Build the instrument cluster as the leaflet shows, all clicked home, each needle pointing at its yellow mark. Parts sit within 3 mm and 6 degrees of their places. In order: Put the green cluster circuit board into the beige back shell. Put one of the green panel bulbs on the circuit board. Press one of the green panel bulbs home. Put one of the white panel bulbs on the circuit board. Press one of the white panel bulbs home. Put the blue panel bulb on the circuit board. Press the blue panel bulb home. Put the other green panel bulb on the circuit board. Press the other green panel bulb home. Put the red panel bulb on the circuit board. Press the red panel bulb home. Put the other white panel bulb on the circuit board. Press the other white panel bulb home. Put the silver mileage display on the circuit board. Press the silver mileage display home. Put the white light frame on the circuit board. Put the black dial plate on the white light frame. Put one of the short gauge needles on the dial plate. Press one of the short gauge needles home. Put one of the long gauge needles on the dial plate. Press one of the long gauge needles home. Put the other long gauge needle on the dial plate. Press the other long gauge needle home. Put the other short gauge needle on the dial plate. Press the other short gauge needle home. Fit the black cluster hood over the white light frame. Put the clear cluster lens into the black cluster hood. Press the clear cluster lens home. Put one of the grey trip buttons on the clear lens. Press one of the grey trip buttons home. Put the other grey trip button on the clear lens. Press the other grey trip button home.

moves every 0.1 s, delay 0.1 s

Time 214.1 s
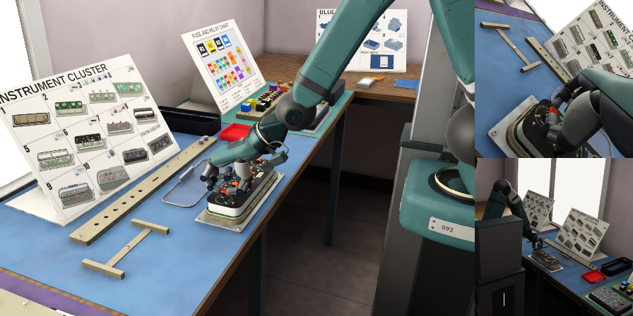C526 R493619447487599502404487525003t517534606i519558608m507545563e575497431

R500502500499502501500
R500502500498502500500
R500502500
R500502500
R500504500
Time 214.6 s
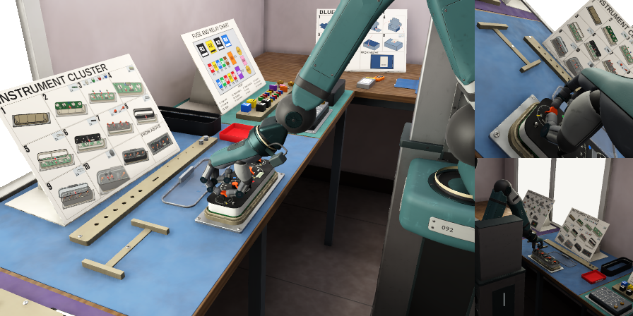C526 R493620447486599501405487527003t517534606i519558608m507545563e574498431

R500504500
R500504500
hold
hold
hold
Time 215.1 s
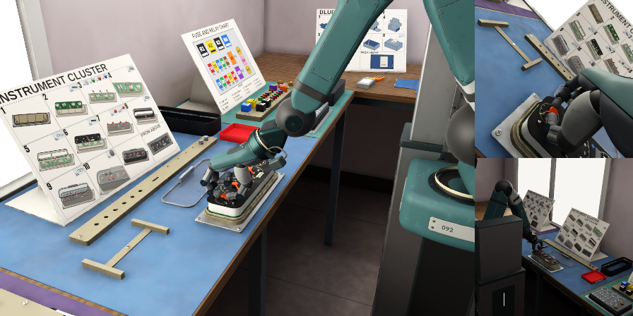C526 R493622447486599501405487527003t517534606i519558608m507545563e573498432

Rt500502499i500497499
Rt500499500i500499500
Rt500498500i500502500
Rt500495501i500504499
Rt500494500i500507499m500499503
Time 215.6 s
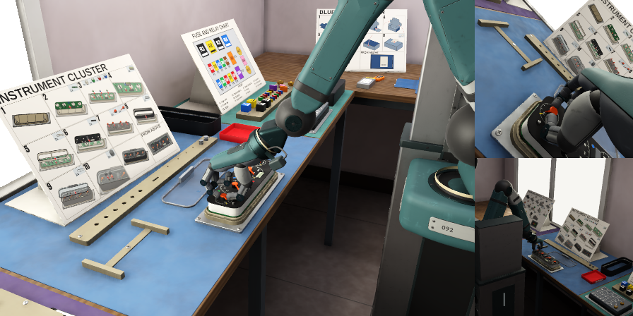C526 R493622447486599501405487527006t517532606i518560608m507545563e573498432

Rt500496500i499507499m500499506
Rt500499500i499503500
Rm500500506
R500496500m500500506
R499489500
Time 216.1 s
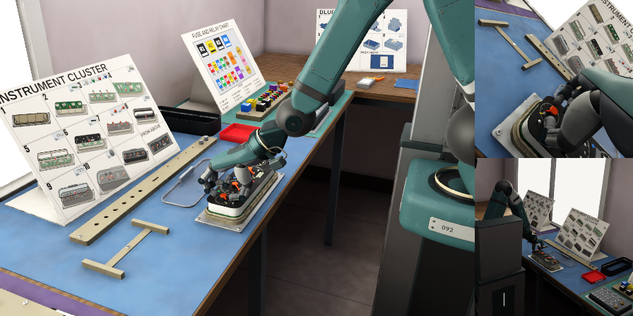C526 R493621447486599501405487527011t517528607i517565608m507543571e573498432

R496485501501499502500
R491487502503498504500
R488494502504497505500
R491502501503498504500
R495505501m500500501
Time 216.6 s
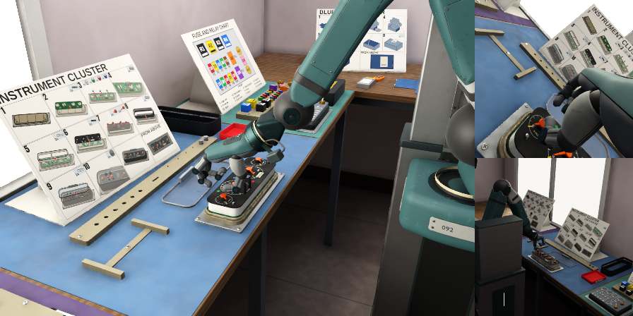C526 R489617448480598504405480523011t517528607i517565608m507543574e574498431

hold
R500501500
hold
hold
R500504500
R500508500
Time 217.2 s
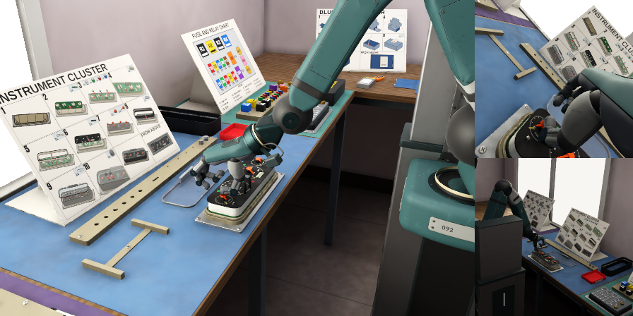C526 R488618448480598505405479523011t517529607i517565608m507543574e573498432

R500510500
R500510500
R499510500t501499502
hold
hold
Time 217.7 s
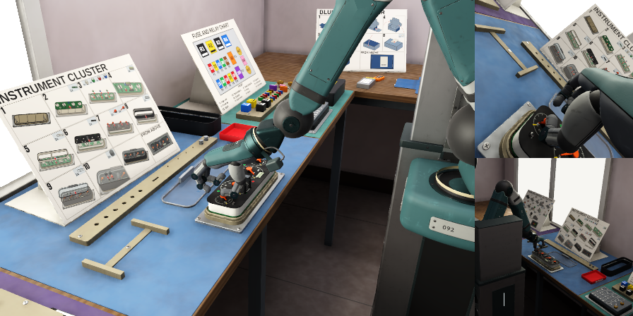C526 R489620448480598504405480523009t517531603i517565608m507543574e571499432

Rt501497504
R498507501
R498501501t502496505
R498494501t502496505
R499489500t502496505
R500487500t501498502
R500492500t499501499
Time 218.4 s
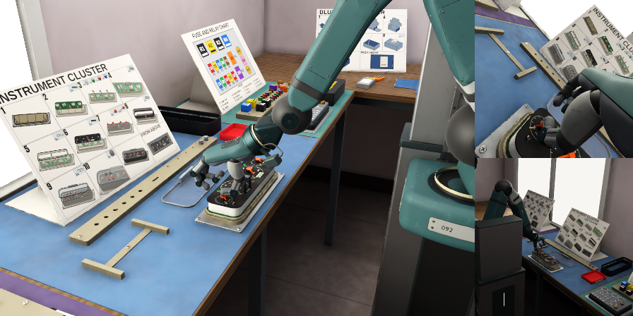C526 R488617448480598505405480523013t519527609i517565608m507543574e575497431

Rt499502497
hold
hold
R499491502t499494500i499506500
R497483504499502500500t498485505i498517506
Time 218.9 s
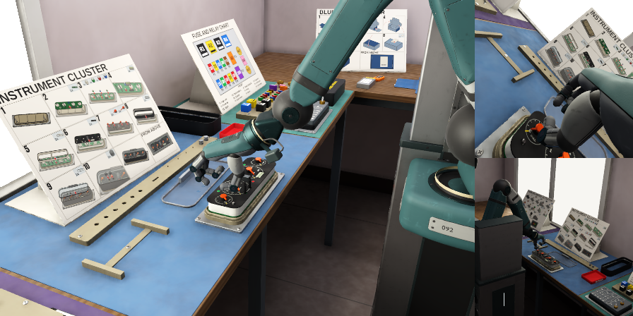C526 R488615448480598505405479523011t518528606i517565608m507543574e576497431

R493482511495507501500t498481513i497525517
R488486519492511502500t499474517i499534515
R484491524490513503500t501472511
R484495525490514504500t502479504
R484498525490514504500t499489499
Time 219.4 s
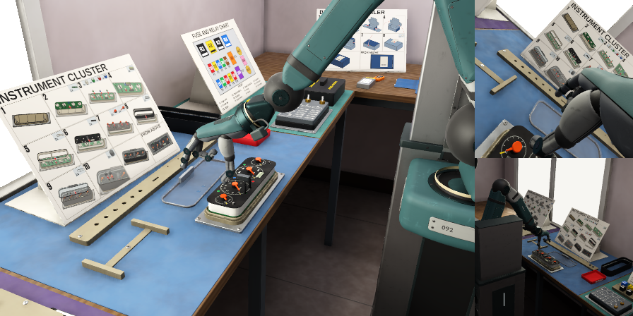C526 R482608456477597496411480541065t517495624i515605624m507543574e577497433

R484499527490514504500
R484500527490514504500
R484501527490514504500
R483501527490514505500
R484500527490514505500
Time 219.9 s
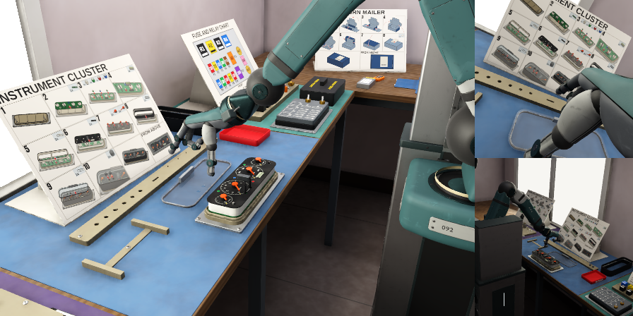C526 R473607469468594485426485566071t515488623i515605624m507543574e570501438

R484501527490514505500
R484502528490514505500
R483504528490514505500
R484505527490513505500
R486508524491512505500
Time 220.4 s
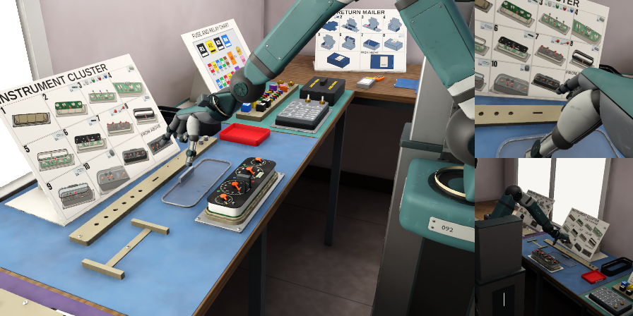C526 R463608482455587477446494584071t515488623i515605624m507543574e562507445

R488510521493510505500
R492512515495507503500
R496512508497504502500
R499508503
hold
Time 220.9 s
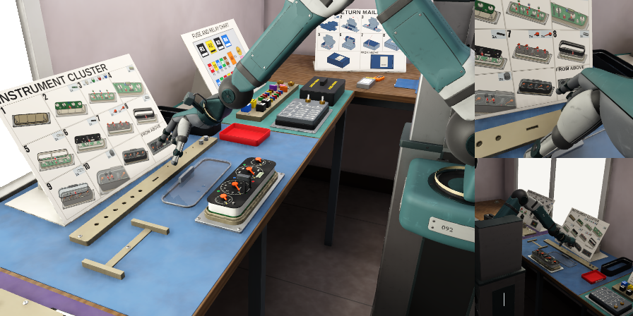C526 R458614489447581475458500591071t515488623i515605624m507543574e557512449

hold
hold
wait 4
B503500495
B508500483
B515500468
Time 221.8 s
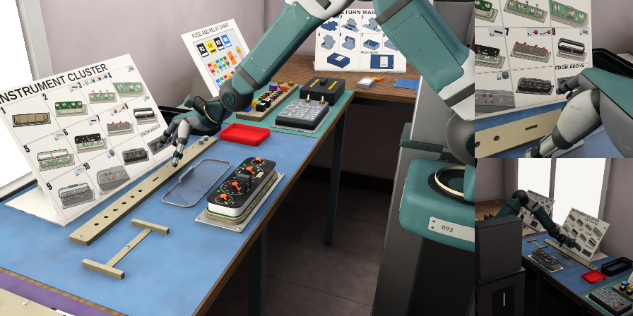C526 R459614491447581476459500591071t515488623i515605624m507543574e557512449

R500500501 B521499454
B527499443
B531498434
R500500500 B534498428
B536497424
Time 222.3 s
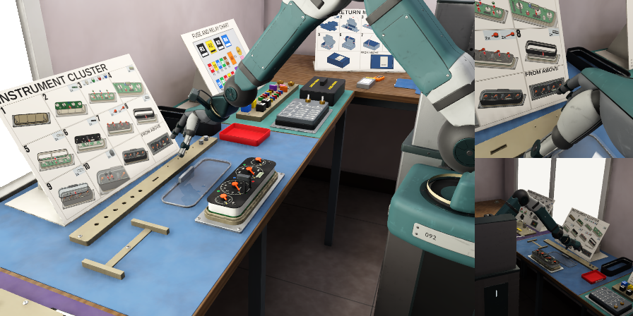C526 R465614508443581487477500597071t515488623i515605624m507543574e553512448

R500500501500500500500 B536497424
B535498427
B533498434
B529498439
B524499449
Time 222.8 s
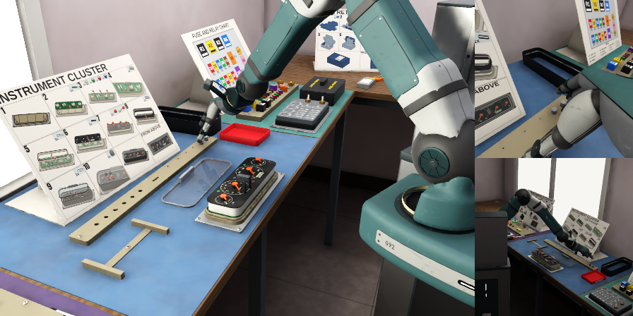C526 R479614530442581502504500600071t515488623i515605624m507543574e548512448

R501500500 B518499463
R500500499 B512499476
hold
R499500500
hold
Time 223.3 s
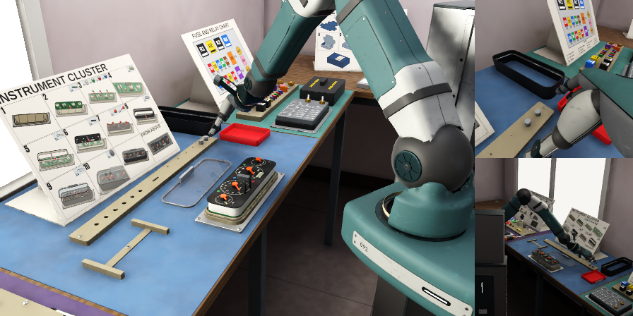C526 R486614536442581508514500599071t515488623i515605624m507543574e547512449

hold
R500500499
hold
hold
hold
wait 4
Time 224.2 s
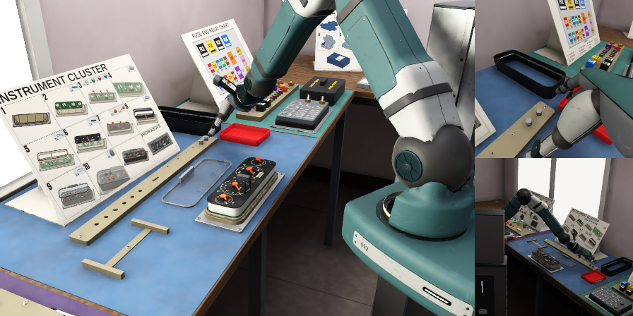C526 R486614536442581508513500599071t515488623i515605624m507543574e547512448

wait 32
R498493504
R494487509
R487485520
R481489531
R476494538
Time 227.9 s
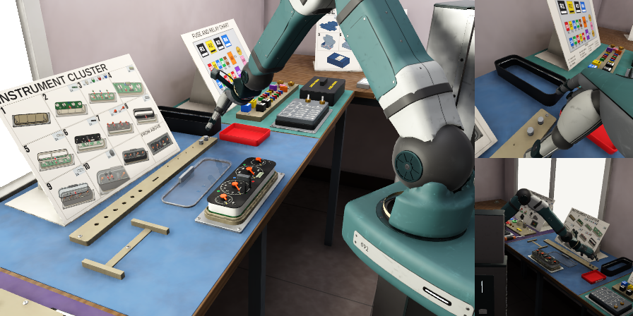C526 R482609542442581508513500599071t515488623i515605624m507543574e545514451

R475497541500500500500
R474499542
R474500543
R475501542501500500500
R476503541
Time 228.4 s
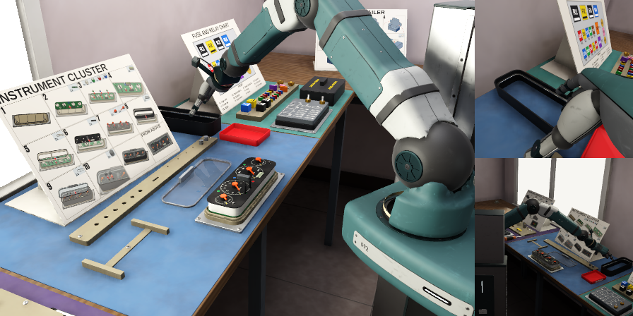C526 R468608564442581507513501599071t515488623i515605624m507543574e538532463

R479507536
R483511529
R490512518
R495512509
R499507504
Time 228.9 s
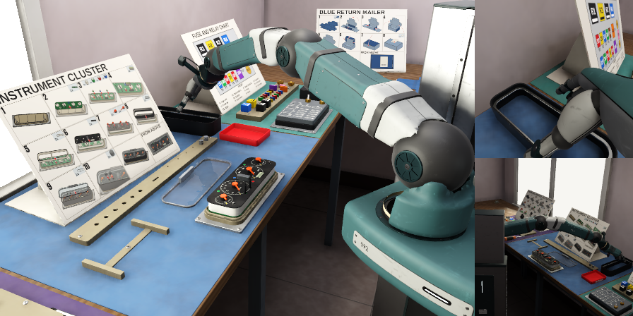C526 R459613578443582507512501599071t515488623i515605624m507543574e533554471

hold
hold
hold
R500500500500500500500
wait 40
R499500500
hold
hold
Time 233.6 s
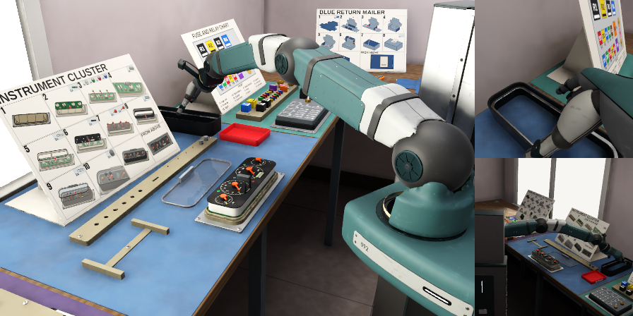C526 R459614579442581507513500599071t515488623i515605624m507543574e533555471

hold
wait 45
R499506501
R498512502
R498516502
R499516501
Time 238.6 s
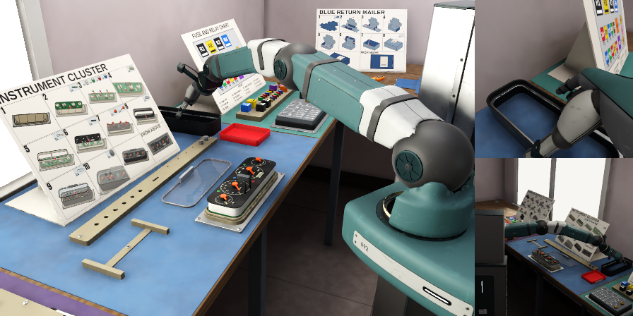C526 R458618579442581507512500599071t515488623i515605624m507543574e532559472

R500514500
R500511500
R500506500
hold
hold
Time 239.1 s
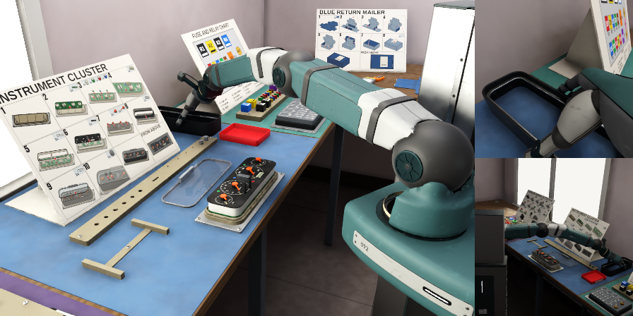C526 R458623579442581507512500599071t516489623i515606624m507543574e532562473

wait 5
Ri499500500
hold
hold
hold
hold
Rt500501500
Rt500502500
Rt500501500
Rt499499500
hold
Rt500499500
Ri501500500
hold
hold
hold
hold
Rt500501501
hold
hold
Ri499501499
Rt500502500
hold
Rt500503500
hold
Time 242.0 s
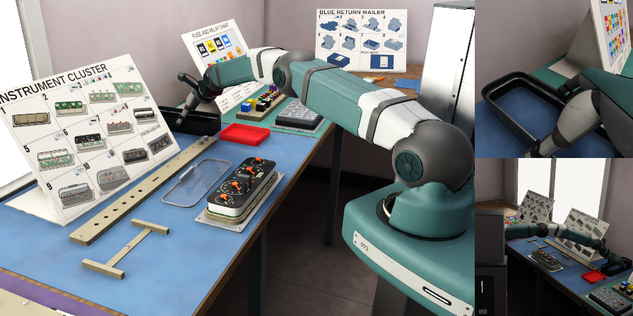C526 R458623579442581507512500599070t516489622i515604624m507543574e532562473

Rt499502500i500502499
Rt499502500
Rt499503500i500503499
Rt499504501
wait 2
Ri500499500
hold
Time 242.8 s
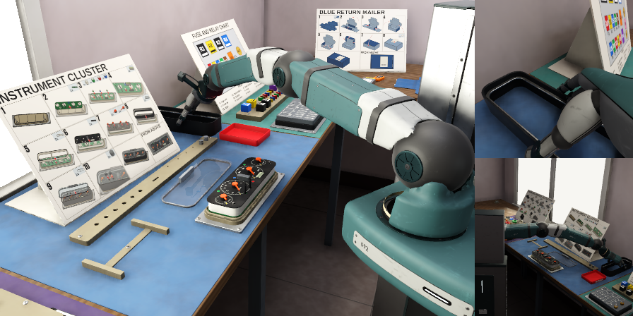C526 R458623579442581507512500599069t515492623i515607623m507543574e532562473

Rt500501500
Rt500506502i500489502
Rt500505502i500488502
Rt500505501i500493502
Rt500514502i500490503m500500499
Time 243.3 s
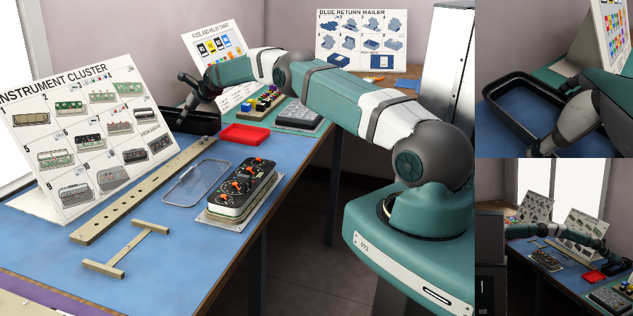C526 R458623579442581507513500599066t515492624i515602624m507543574e532562473

Rt500522502i500483503m500500497
Rt501526502i501476504
R500495500t500524501i501475503m500500497
R499485500m500500497
R499470500t500522501m500500497
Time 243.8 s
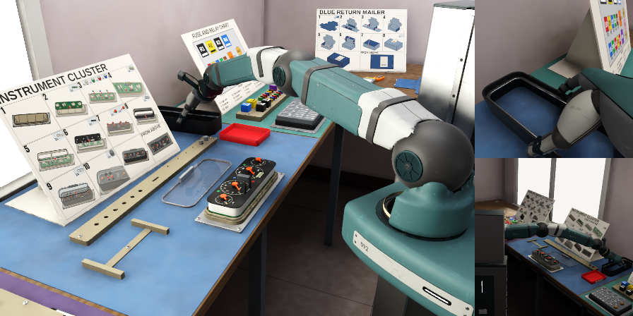C526 R458620579442581507513500599062t515496624i516603624m507544571e532560472

R500456499m500500497
R505451493
R512454482m500500497
R520464469
R526477459
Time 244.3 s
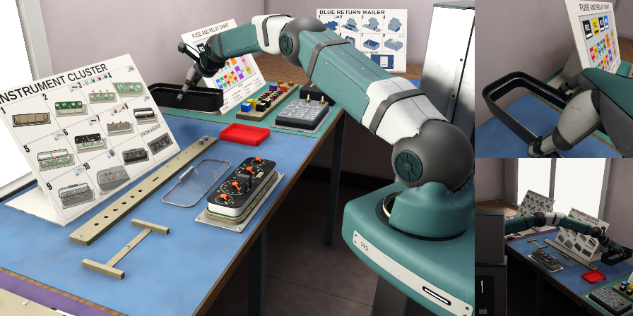C526 R463598573442581508513500599062t515496624i516603624m507544566e536537466

R529490454m500500497
R530497452
R530500452
R530500452t502521501m500501499
R530501452499500499500
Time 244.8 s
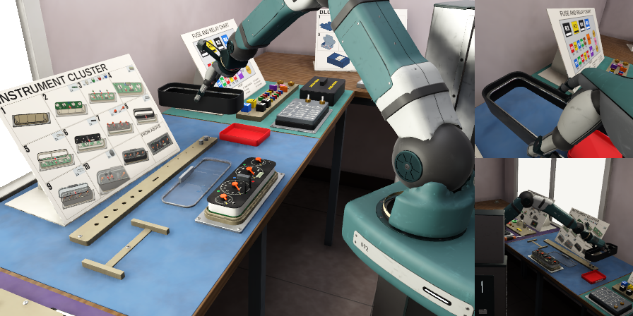C526 R479596548442581508513499599062t515496624i516603624m507544563e547512448

R530501452
R530501452499500500500
R530500451
R528500450499500500500
R526501450
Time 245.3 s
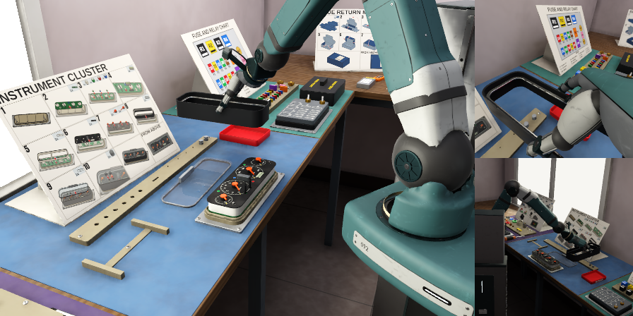C526 R495595523442581509514499599063t515496624i516603624m507545563e558498431

R515501451499497499500
R497500453499494499500
R480501459499492500500
R470503467499491500500
R471507476499492500500
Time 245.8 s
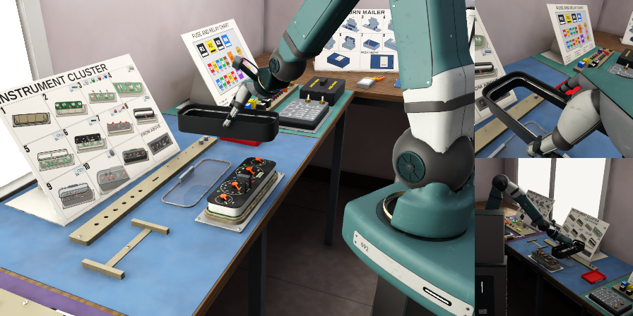C526 R493596500442581503504500600063t515496624i516603624m507545563e562494419

R480511486500495500500
R490510493
R496506497500499500500
hold
R499500499
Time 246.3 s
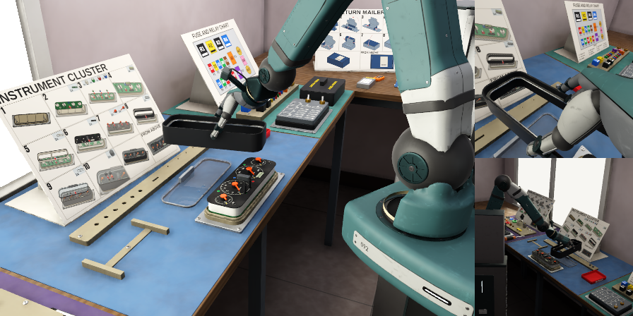C526 R488600497442581500499500600063t515496624i516603624m507545563e559495421

hold
hold
B500500501
B496500507
B490500519
B482500531
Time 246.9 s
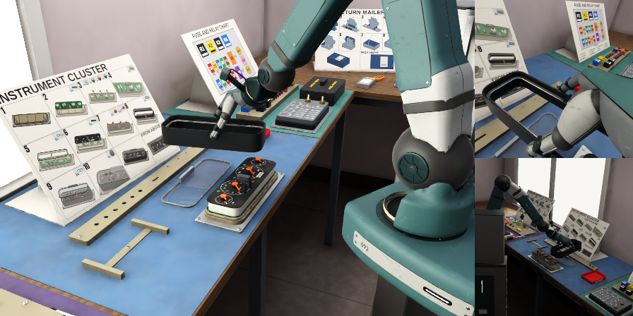C526 R486600495442581498497500600063t515496624i516603624m507545563e560495421

B475499540
R500499500 B468499548
B463499555
R500500499 B460499563
B458498570
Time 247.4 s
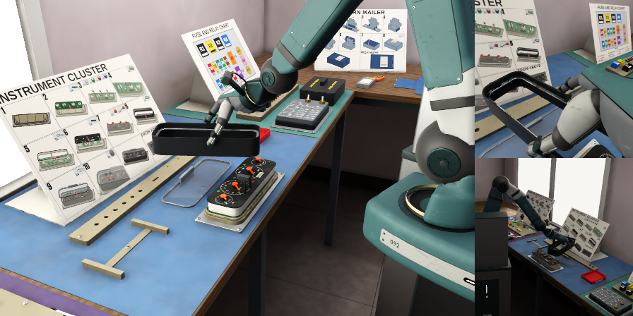C526 R484600483443581487478500597063t515496624i516603624m507545563e572495425

R500500499500500500500 B458498572
B459498571
B461498567
B465499561
R499500500 B469499553
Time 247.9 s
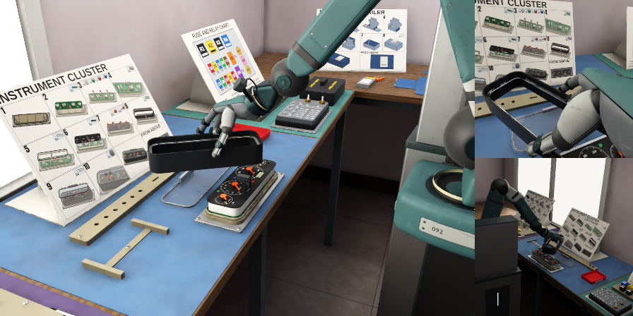C526 R485600467449581472452500588063t515496624i516603624m507545563e584495434

B476500543
B483500531
R500500500 B491500518
Rt500521501 B495500508
B494500502
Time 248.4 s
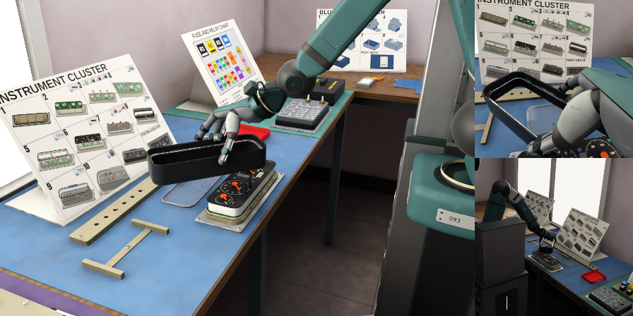C526 R486600461452581466443500582063t515496624i516603624m507545563e588495439

B488500502
B480500501
R500499501 B471500499
B464501497
B458501496
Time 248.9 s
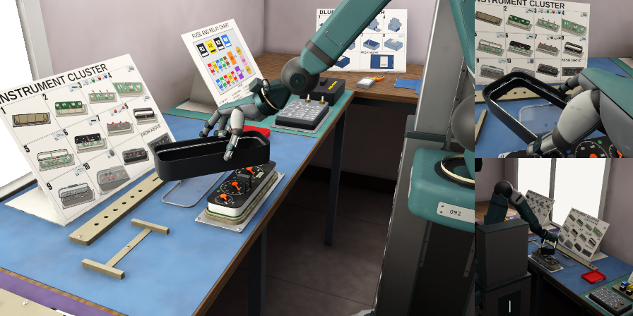C526 R490600469452581466442500582062t515496624i516603624m507545563e593495450

B452501497
B446501499
B440501499
B436501499
B433501499
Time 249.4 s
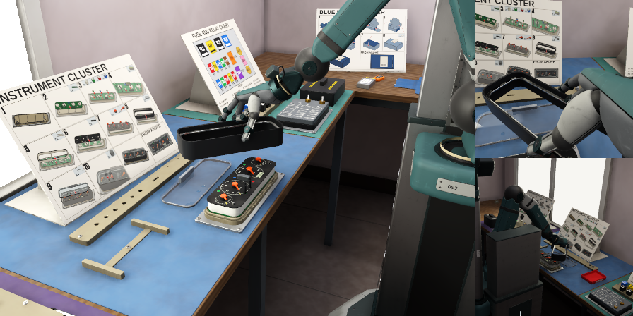C526 R501600496452581467443500582062t515496624i516603624m507545563e604495477

B430500500
B428500500
B426500499
B425501498
B426500498
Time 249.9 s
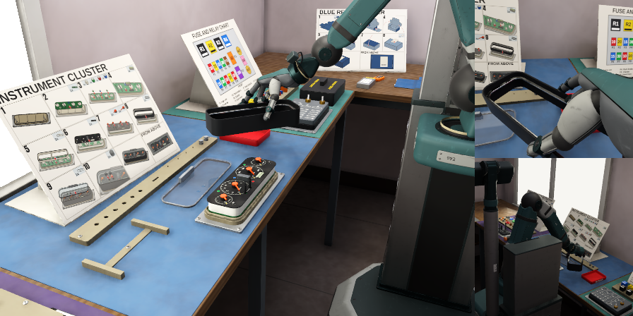C526 R516600531452581467444500583062t515496624i516603624m507545563e620495512

B427500499
B429500499
B431500498
B435500498
B439500498
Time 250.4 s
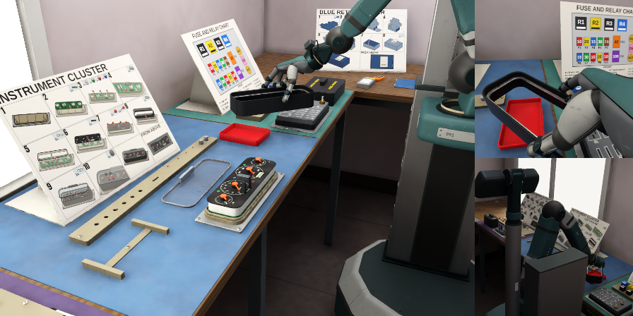C526 R532600567452581467444500583062t515496624i516603624m507545563e635495546

B444500498
B449500498
B455500499
B462500499
B469500499
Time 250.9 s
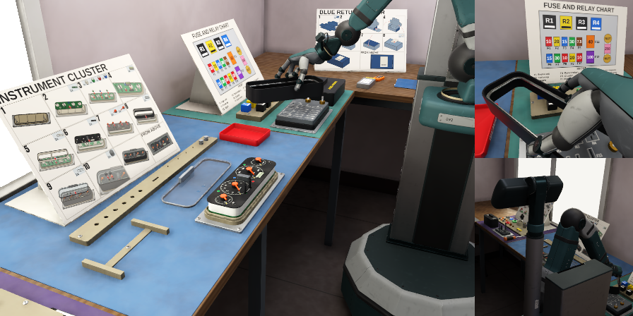C526 R543600592451581467445500583062t515496624i516603624m507545563e645495569

B476500499
B483500500
B491500500
hold
hold
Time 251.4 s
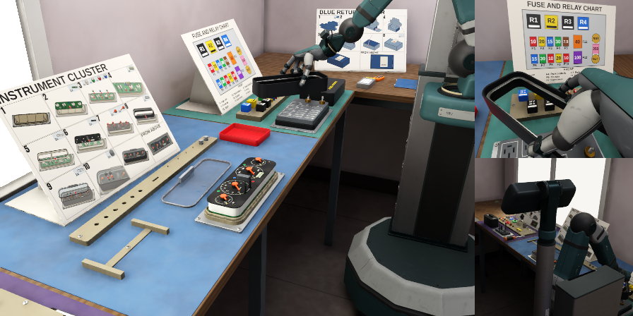C526 R547600601451581468445500583062t515496624i516603624m507545563e649495576

Rt502520501i500474503
hold
hold
hold
R498492494500499500500
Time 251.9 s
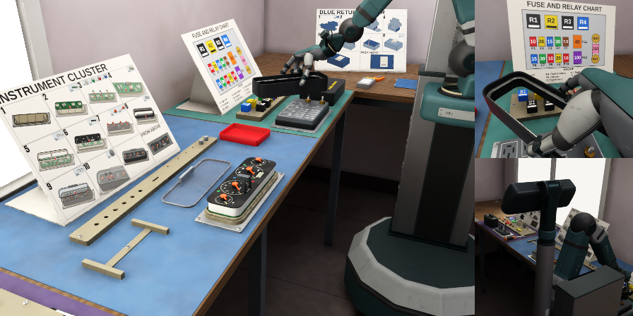C526 R547600601451581468445500583063t516496624i515603624m507545563e649495576

R496485487500497500500
R491484472500493500500
R486489459500490500500t500520501
R483494450500489500500
R483497447499488500500
